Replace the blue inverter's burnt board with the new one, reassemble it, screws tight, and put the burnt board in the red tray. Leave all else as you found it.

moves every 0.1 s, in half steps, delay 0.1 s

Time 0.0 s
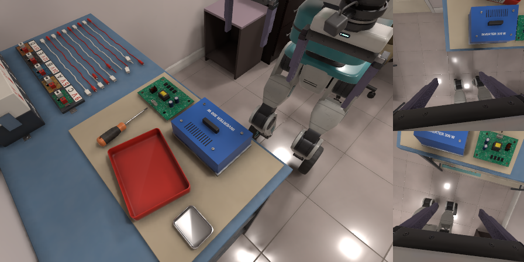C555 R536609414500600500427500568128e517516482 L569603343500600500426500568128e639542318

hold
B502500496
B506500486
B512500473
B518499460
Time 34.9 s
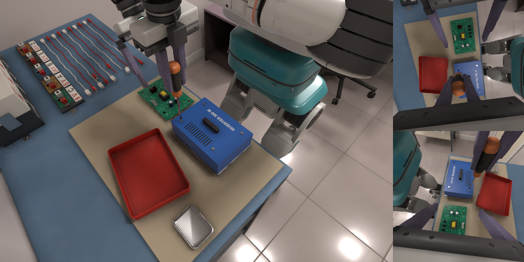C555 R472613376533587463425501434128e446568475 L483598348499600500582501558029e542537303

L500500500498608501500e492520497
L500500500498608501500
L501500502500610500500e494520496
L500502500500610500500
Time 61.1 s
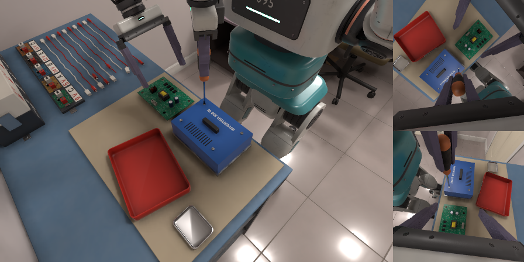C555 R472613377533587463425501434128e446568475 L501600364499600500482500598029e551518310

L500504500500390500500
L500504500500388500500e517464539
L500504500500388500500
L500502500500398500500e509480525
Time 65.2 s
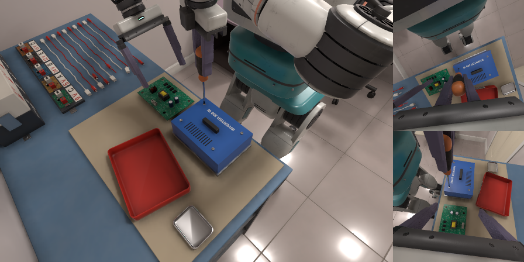C555 R472613377533587463425501434128e446568475 L501600364500600501554501416029e541542301

L499506498500390500500e511470506
L499506498500390500500
L499506498500388500500e514466507
L500506500500388500500
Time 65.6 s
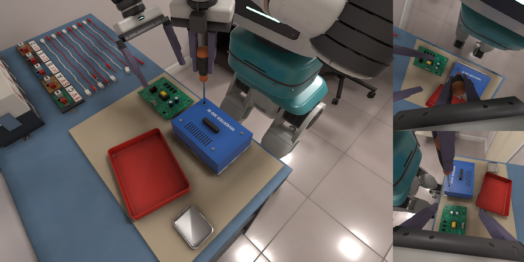C555 R472613377533587463425500434128e446568475 L501600364499600501596501473029e544535302

L500506500500390500500e513464514
L500506500500390500500
L500506500500390500500
L500504500500390500500e514462522
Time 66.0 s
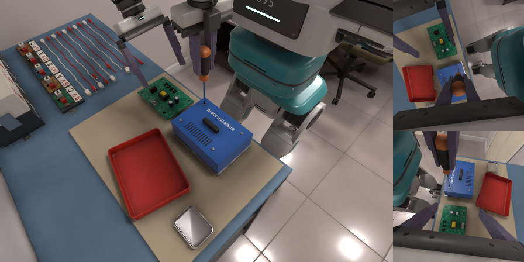C555 R472613377533587463425500434128e446568475 L501600364499600500578501562029e547528305

L499504498500390500500
L499504498500390500500e516462526
L500504500500388500500
L500504500500388500500e514462533
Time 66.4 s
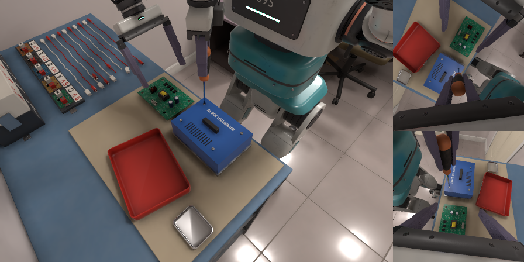C555 R472613377533587463425501434128e446568475 L501600364499600500517500599029e551520309

L500504500499390498500
L500504500499390498500e515464539
L502504499500390500500
L502502499498398501500
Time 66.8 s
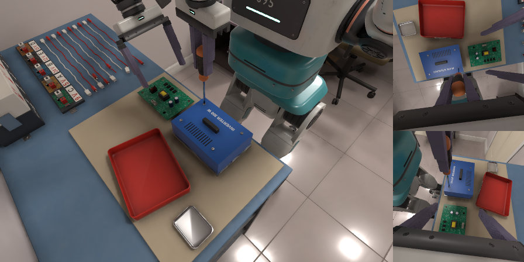C555 R472613377533587463425501434128e446568475 L500600364500600500430500571029e554512316

L500490500498442501500
L500480500499494498500e508490508
L500482500500550500500e499506487
L500494500500590500500e486524469
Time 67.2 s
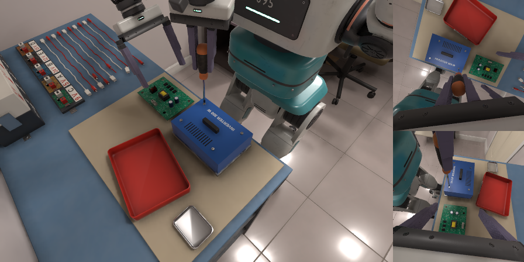C555 R472613377533587463425501434128e446568475 L501598364501600499407501536029e557507321

L499500498500606500500
L497500499500608500500e480536465
L500500500500608500500
L501500502498608501500e482536473
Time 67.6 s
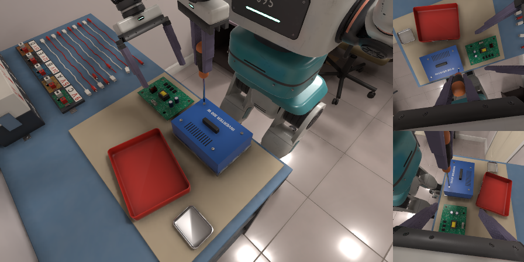C555 R472613376533587463425501434128e446568475 L501597364500600500457500590029e553514313

L500502500498608501500
L500502500500608500500e484536479
L500500500499608498500
L500500500499608498500e484534483
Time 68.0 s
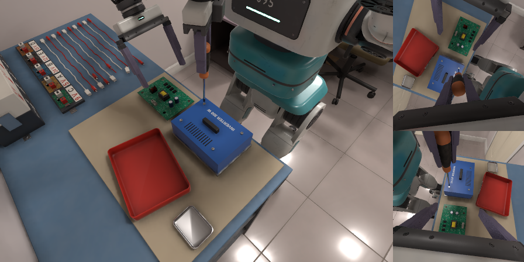C555 R472613377533587463425501434128e446568475 L501597364499600500538501593029e549522307

L501502502500608500500
L500502500500608500500
L500500500500608500500e486534489
L500500500500608500500
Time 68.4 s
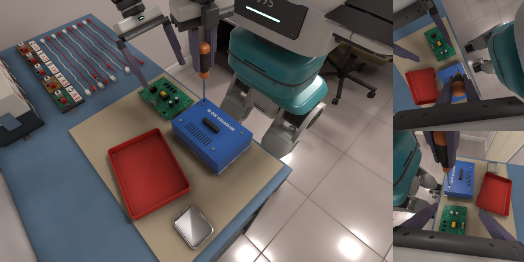C555 R472613377533587463425500434128e446568475 L501597364499600500594500534029e545531304

L501500502498608501500e488530492
L500502500500610500500
L500502500500610500500e489528494
L500502500500608500500
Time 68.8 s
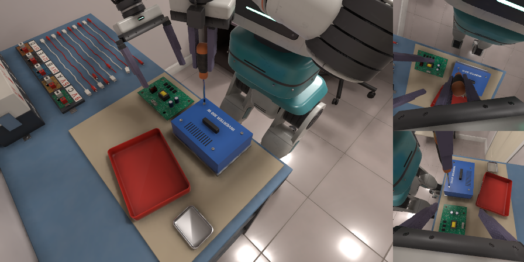C555 R472613377533587463425500434128e446568475 L501597364500600501588500453029e542538302

L501500502500608500500
L500500500500608500500e490528498
L500500500500608500500e496514500
L500500500500602500500e501496502
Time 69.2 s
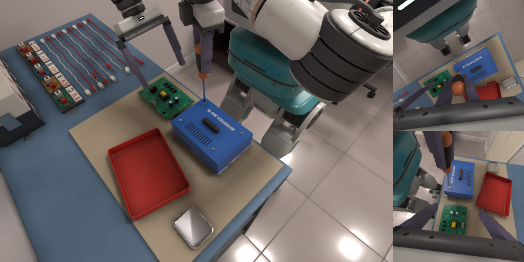C555 R472613377533587463425501434128e446568475 L501598364500600501524501403029e540545301

L500500500500562500500
L500500500500520500500
hold
hold
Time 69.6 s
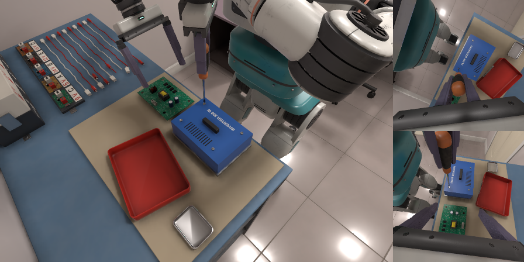C555 R472613377533587463425500434128e446568475 L501598364501600501476501403029e540545302

L500510500500510500500
L500520500
L500514500500466500500e505496496
L500506500500418500500e512478497
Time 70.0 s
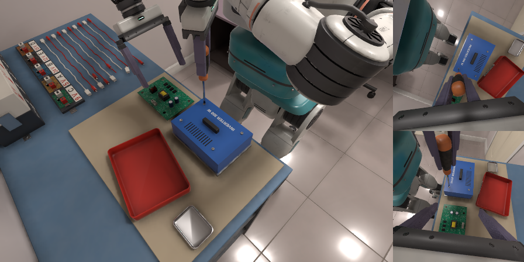C555 R472613377533587463425501434128e446568475 L501600364501600501471501404029e539546301

L500506500500396500500
L500506500500390500500
L500506500500388500500e513470501
L500506500500388500500
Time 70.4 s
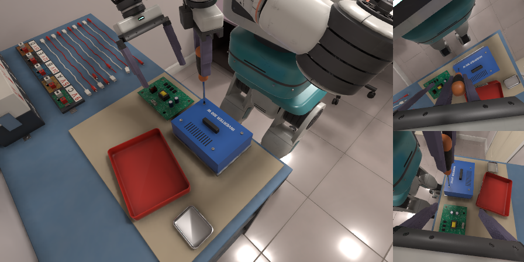C555 R472613377533587463425501434128e446568475 L501600364500600501541501409029e541541301

L500506500500390500500e513468505
L500506500500390500500
L499506498500390500500e515468509
L499506498500390500500
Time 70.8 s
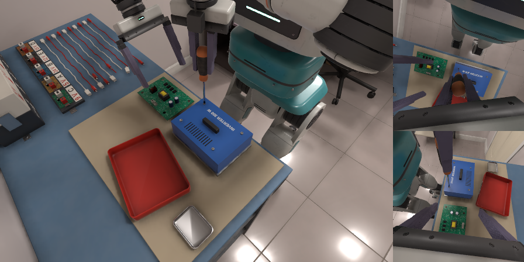C555 R472613377533587463425500434128e446568475 L501600365499600501595501470029e544534303

L499506498500388500500e515464513
L500506500500388500500
L500506500498390501500e513462520
L500506500498390501500
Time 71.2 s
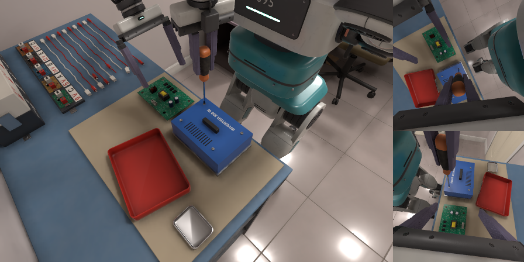C555 R472613377533587463425500434128e446568475 L501600364499600501586500551029e548526305

L499506498500388500500e516462526
L499506498500390500500
L499506498500390500500e515464530
L499506498500388500500
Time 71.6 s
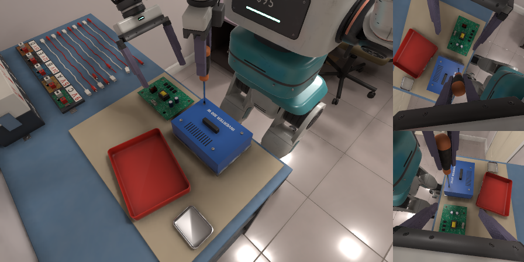C555 R472613377533587463425501434128e446568475 L501600364499600500530500595029e551518310

L499506498500388500500e516462537
L500506500499390498500
L502506499500390500500e517464543
L502502499500398500500e512478528
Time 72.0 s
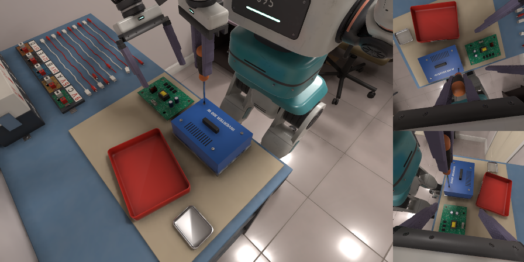C555 R472613377533587463425500434128e446568475 L500599364500600500441500581029e555510318

L502490499500442500500
L500480500499494498500
L500482500500548500500
L500494500500590500500
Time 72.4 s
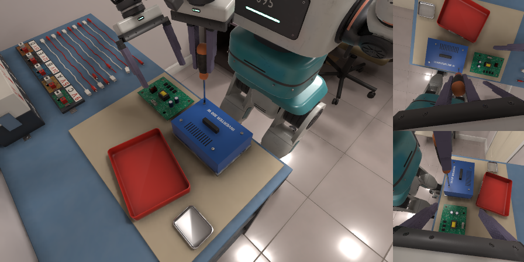C555 R472613376533587463425501434128e446568475 L501597364500600499413501548029e557507321

L499500498500606500500
L499500498500608500500e482536469
L500500500498608501500
L501502502498608501500e481534476
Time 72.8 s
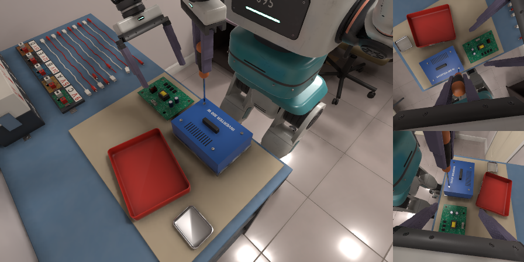C555 R472613376533587463425501434128e446568475 L501597364500600500470500595029e553515312

L500502500500608500500
L500500500500608500500e484536479
L500500500500608500500
L500502500497608499500e483534486
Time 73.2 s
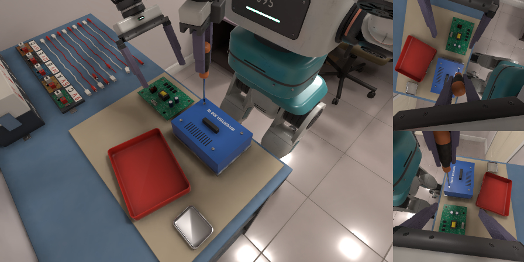C555 R472613376533587463425500434128e446568475 L501597364499600500541501591029e549523307

L500502500498608501500
L501500502500608500500e485534487
L500500500500608500500e488526492
L498502501500608500500e491520495
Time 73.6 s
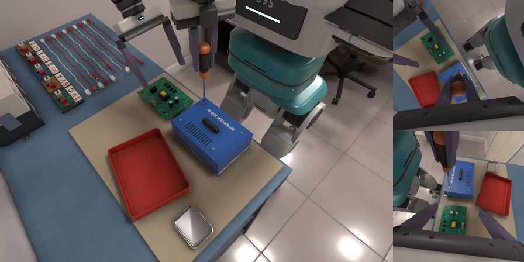C555 R472613377533587463425500434128e446568475 L501597364499600500598501521029e546531303

L501502502500610500500
L500500500498610501500e487528495
L500500500498608501500
L500502500500608500500e488528497
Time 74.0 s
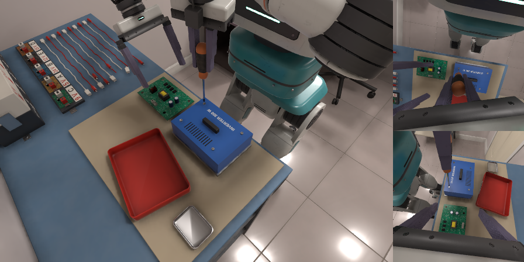C555 R472613376533587463425501434128e446568475 L501597364499600501581501441029e543537302

L500502500500608500500
L500500500500608500500
L502500499500608500500e487526501
L500500500500602500500
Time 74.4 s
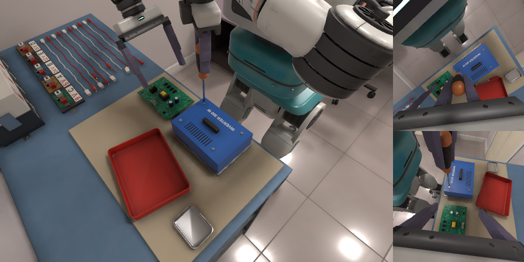C555 R472613377533587463425501434128e446568475 L501597364500600501511501401029e540544301

L500500500500564500500
hold
hold
L500500500500500500500
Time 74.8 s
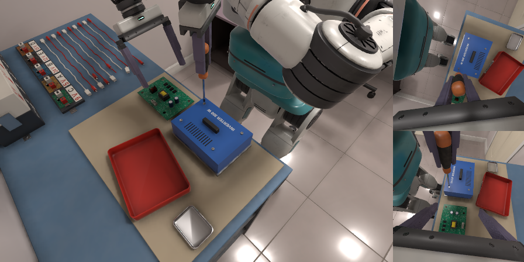C555 R472613377533587463425501434128e446568475 L501598364500600501462501407029e539547302

hold
L500502500500502500500
L502510499500510500500
L502518499
L500512500500466500500e504494498
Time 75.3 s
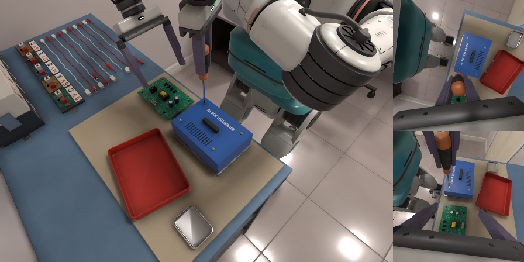C555 R472613377533587463425501434128e446568475 L501599364501600501459501409029e539548301

L498506501500418500500e507478501
L498506501500398500500
L500506500500394500500
L500506500500392500500e512472502
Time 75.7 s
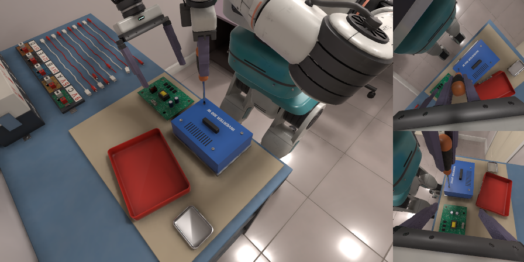C555 R472613377533587463425500434128e446568475 L501599364500600501516501401029e540545301

L500506500500392500500
L500506500500392500500
L498506501500392500500e511470506
L497506499500392500500
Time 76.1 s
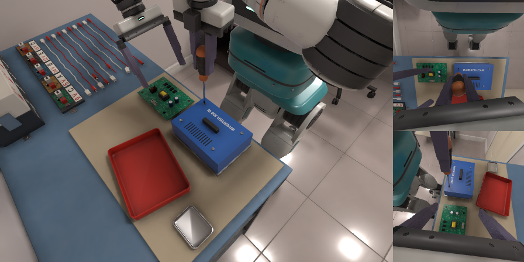C555 R472613377533587463425501434128e446568475 L501599364499600501583501445029e542539301

L499506498500392500500
L499506498500392500500e513466510
L500506500498392501500
L500506500498392501500
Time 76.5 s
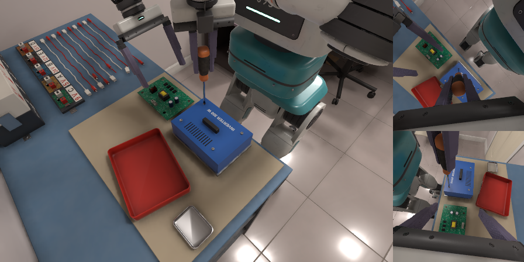C555 R472613376533587463425500434128e446568475 L501599364499600501597501523029e545532303

L499506498500392500500e514464518
L499506498500392500500
L499506498500392500500
L500506500497392499500e513462525
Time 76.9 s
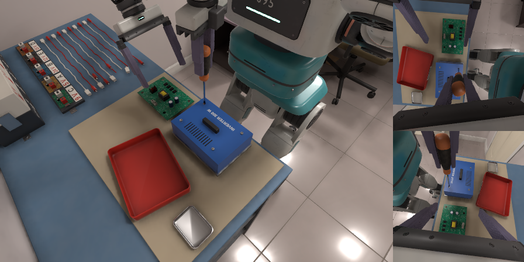C555 R472613377533587463425500434128e446568475 L501599364499600500550500587029e549525306

L500506500499392498500
L500504500500392500500e515462530
L502504499500392500500
L502504499500392500500e515464535
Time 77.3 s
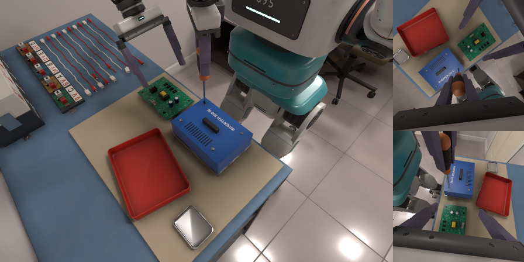C555 R472613377533587463425501434128e446568475 L501599364499600500471500596029e552517311

L500504500499392498500
L500504500499392498500e514464542
L502504499500392500500
L502504499500392500500e509484520
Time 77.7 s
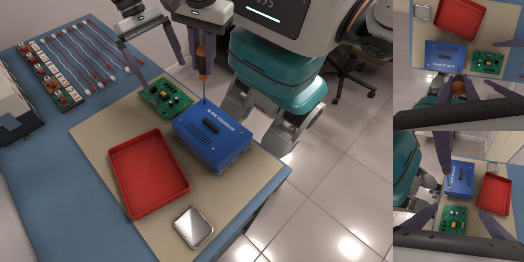C555 R472613377533587463425501434128e446568475 L500599364500600500410500544029e555509319

L500500500500400500500e500500504
L500478500499442498500
L505458496500490500500
L527466473500520500500
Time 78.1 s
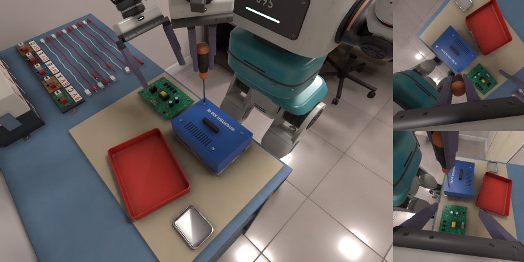C555 R472613376533587463425501434128e446568475 L501598364501600500400501490029e557507321

L549490446500532500500
L556502434500536500500
L558502433499538498500
L559502435499538498500e562518442
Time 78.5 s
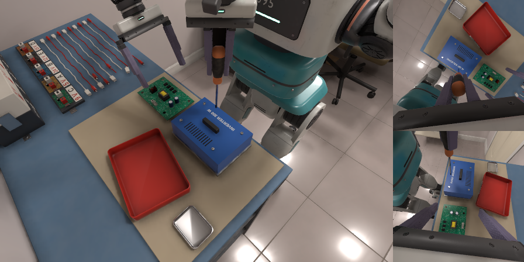C555 R472613376533587463425500434128e446568475 L509594354500600500401500511029e567508310

L557502436499538498500
L557500436497536499500
L554500439499540498500
L534500463499564498500e536534463
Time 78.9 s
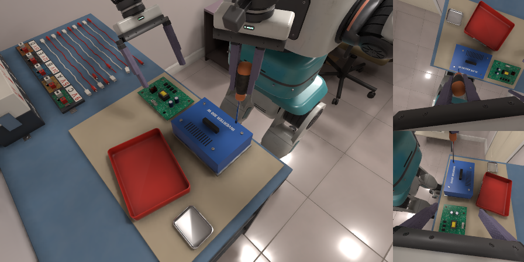C555 R472613376533587463425501434128e446568475 L524594338500600499410500543029e582513297

L510502489499590498500e502528475
L498500501497600499500e487526480
L498500501498602501500
L500500500500602500500e488530481
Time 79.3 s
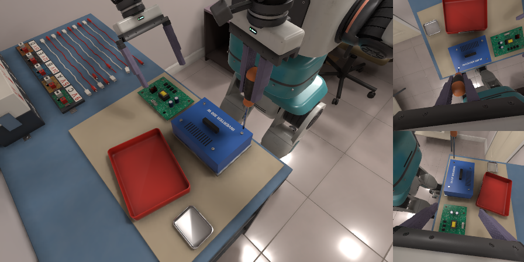C555 R472613377533587463425501434128e446568475 L526594335500600499457501590029e586521290

L500500500500602500500
L498498501500602500500e487528484
L498500501499602498500
L498500501500602500500e488526488
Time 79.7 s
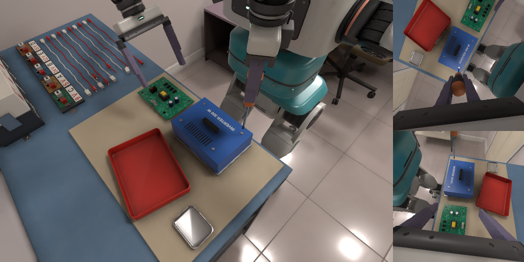C555 R472613376533587463425500434128e446568475 L526594335499600499524501597029e583528285

L500500500500602500500e494516492
L502500499498602501500
L501500502498602501500e490522491
L500500500500602500500
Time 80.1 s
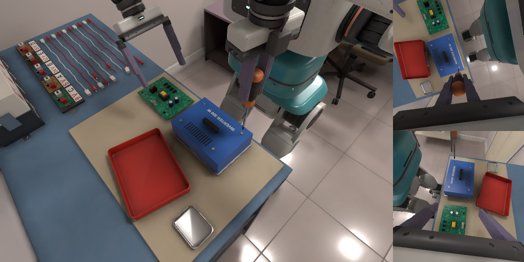C555 R472613377533587463425500434128e446568475 L526594335499600500590501543029e581533283

L500500500499602498500
L500500500500602500500e486524493
L500500500500602500500
L500500500500602500500
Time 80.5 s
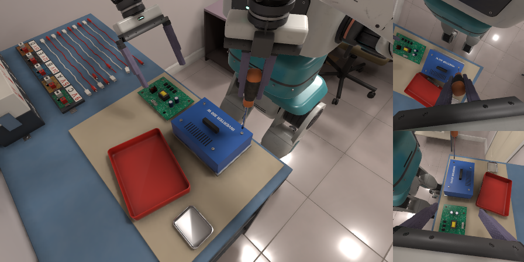C555 R472613376533587463425500434128e446568475 L526594335499600501594501466029e578539281

L500500500500594500500e485524496
L500500500500558500500
L501500502500520500500
L501500502
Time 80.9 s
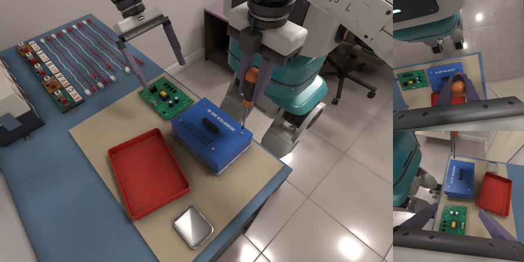C555 R472613377533587463425500434128e446568475 L526594335500600501562501422029e575544279

hold
hold
L500500500500538500500
L500500500500578500500e491512500
L499500498500590500500e500500500
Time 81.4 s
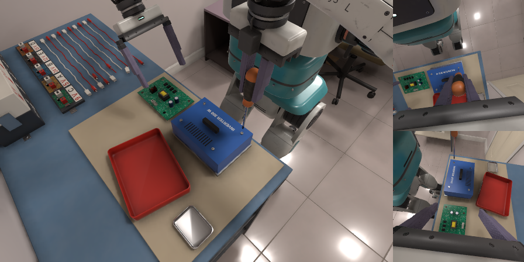C555 R472613377533587463425500434128e446568475 L526594335500600501552501415029e574545279

L500502500500586500500
L501518502500566500500e492518497
L502534504500544500500e494522496
L503530501500522500500e498518496
